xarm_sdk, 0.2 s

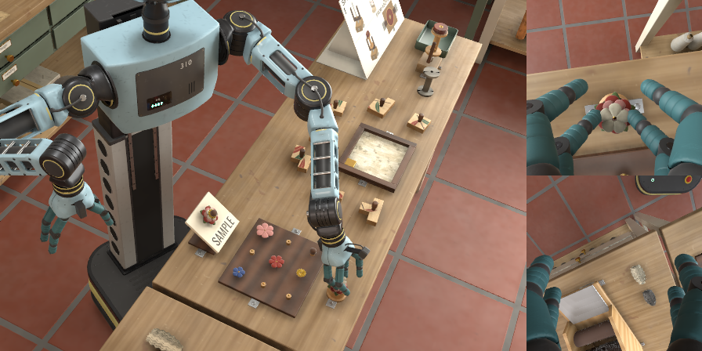R 353 -387 327, 0 0 -100, 0 100 0, 112, tips 19 -66 131, 19 66 131, -19 66 131, -19 -66 131. L 679 153 78, 41 14 -90, 31 -95 0, 49, tips 19 33 131, 19 -33 131, -19 -20 134, -19 21 134. Base. Camera 1248 -692 1508, -50 46 -74, 61 79 8
right.set_servo_cartesian([353.5, -386.5, 327.3, 179.9, -0.1, 180.0])
right.set_gripper_position(850)
right.move_thumb(18.6, -65.8, 131.2)
right.move_index(18.6, 65.7, 131.2)
right.move_middle(-18.6, 65.7, 131.2)
right.move_ring(-18.6, -65.7, 131.2)
left.set_servo_cartesian([679.1, 152.6, 77.8, -179.8, -25.8, 18.1])
left.set_gripper_position(376)
left.move_thumb(18.6, 32.7, 131.2)
left.move_index(18.6, -32.8, 130.9)
left.move_middle(-18.6, -20.3, 133.7)
left.move_ring(-18.6, 21.2, 133.8)
base.move(0.0, 0.0, 0.0)

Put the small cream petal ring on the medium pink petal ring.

right.set_servo_cartesian([353.6, -386.3, 327.3, 180.0, -0.1, 180.0])
left.set_servo_cartesian([679.3, 152.2, 76.6, -179.8, -25.9, 18.2])
left.set_gripper_position(374)
left.move_thumb(18.6, 32.3, 131.2)
left.move_index(18.6, -32.2, 130.8)
left.move_middle(-18.6, -11.4, 131.5)
left.move_ring(-18.6, 12.6, 132.2)
